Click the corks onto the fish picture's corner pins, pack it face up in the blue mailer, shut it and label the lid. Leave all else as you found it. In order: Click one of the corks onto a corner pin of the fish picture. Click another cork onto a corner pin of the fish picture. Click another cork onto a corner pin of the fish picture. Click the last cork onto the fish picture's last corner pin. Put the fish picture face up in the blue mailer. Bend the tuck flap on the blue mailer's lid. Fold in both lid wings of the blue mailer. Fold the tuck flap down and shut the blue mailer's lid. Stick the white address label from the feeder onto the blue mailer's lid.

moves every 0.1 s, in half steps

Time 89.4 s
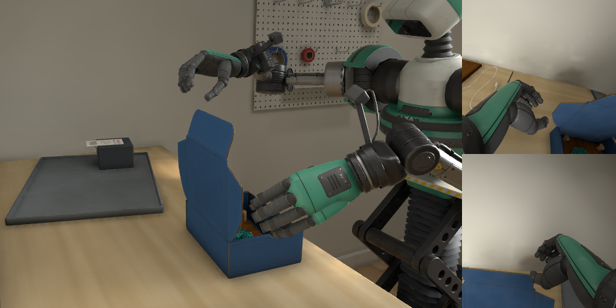C515 R485525487473563427416447486030t515524624i521569626m504569625r488570622l473572609e534531607 L517561414443559557571500571030t515475625i521431625m504431625r488430622l473428609e636569427

R458510536495494463500e509482524
R462518535493492463500
R462530535493492465500
R460546538495494467500
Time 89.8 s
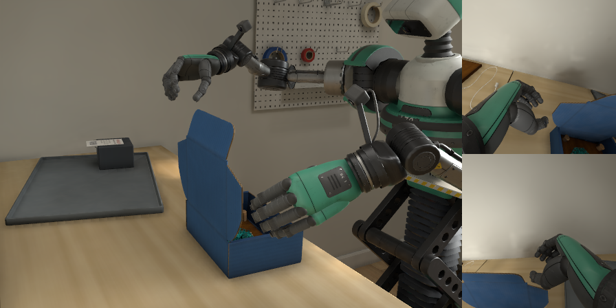C515 R477529494494564424406470483030t515524624i521569626m504569625r488570622l473572609e535529611 L517561414443559557571500571030t515475625i521431625m504431625r488430622l473428609e636569427

R462568535497494469500
R467590531496494473500
R472604524496494475500
R479604519495496477500e502528500
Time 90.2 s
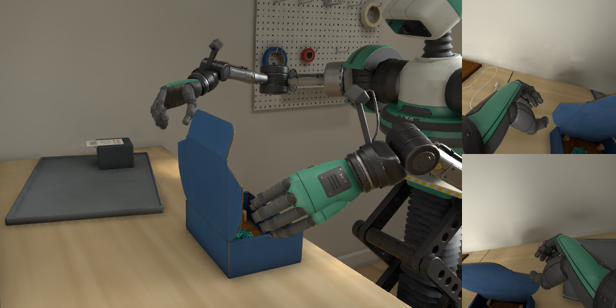C515 R471544500508562422403487480030t515524624i521569626m504569625r488570622l473572609e537534613 L517561414443559557571500571030t515475625i521431625m504431625r488430622l473428609e636569427

R486586514497498481500e500520498
R490564511498498486500
R495536505
R498512502
